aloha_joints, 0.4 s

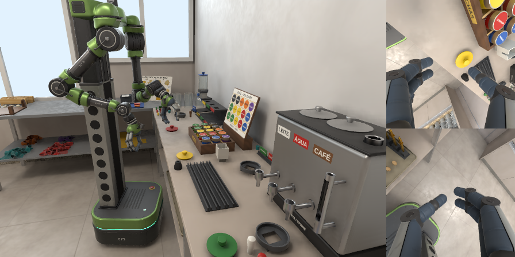R joints -4 -56 130 -3 -49 115, 174 -304 822, 14 -61 -78, -50 -72 48, 12, tips 0 -15 146, 12 14 147, -12 14 147. L joints -58 -4 118 -25 -57 -144, 374 -168 952, 24 -31 -92, 84 -41 36, 61, tips 0 40 145, 12 -38 146, -12 -38 146. Torso joints 659. Base. Camera 532 -1450 1358, -2 94 -34, 100 2 0
[-1.016, -0.062, 2.060, -0.435, -1.001, -2.506, 0.49, 0.000, 0.040, 0.145, 0.012, -0.038, 0.146, -0.012, -0.038, 0.146, -0.076, -0.980, 2.273, -0.046, -0.854, 2.002, 0.10, 0.000, -0.015, 0.146, 0.012, 0.014, 0.147, -0.012, 0.014, 0.147, 0.659, 0.000, 0.000, 0.000]

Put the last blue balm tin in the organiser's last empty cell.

done
